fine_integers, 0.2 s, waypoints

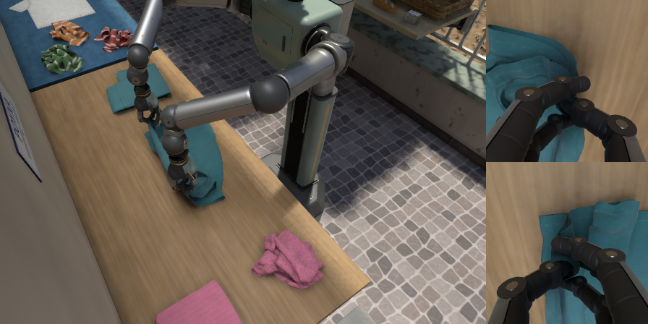R 606 -186 925, -1 0 -100, -100 1 1, 0, tips 0 -3 141, 23 -6 142, 0 15 148, -23 -7 142. L 644 191 928, -1 0 -100, 100 -1 -1, 0, tips 0 2 140, 23 13 139, 0 -14 148, -23 7 142. Base. Camera 856 879 1898, -35 -53 -77, -83 56 -1
60560,-18562,92498,22109,-22243,-102,0,0,-259,14070,2303,-624,14172,0,1500,14759,-2303,-723,14152,64411,19123,92843,-22262,-22083,44,0,0,207,14034,2303,1328,13884,0,-1446,14752,-2303,746,14197,0,0,0

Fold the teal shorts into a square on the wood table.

61225,-18670,90301,22117,-22276,-83,0,0,1772,12673,2303,-1153,13859,0,-798,13761,-2303,-1252,13774,65153,19084,90844,-22267,-22104,9,0,0,-1762,12636,2303,1294,13844,0,719,13856,-2303,1364,13787,8,4,0
